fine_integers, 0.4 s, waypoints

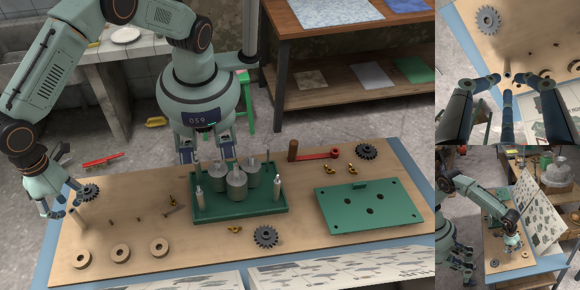R 480 -356 137, 1 1 -100, 77 64 1, 28, tips 0 -22 147, 19 11 146, -19 11 146. Base. Camera 954 20 795, -68 2 -74, 11 99 -8
47978,-35599,13700,13260,28437,178,2792,0,-2180,14671,1927,1115,14633,-1869,1127,14631,0,0,0

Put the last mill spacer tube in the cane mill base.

47574,-35447,10108,13256,28426,72,2791,0,-2167,14590,1942,1112,14629,-1873,1140,14626,-2,-6,0
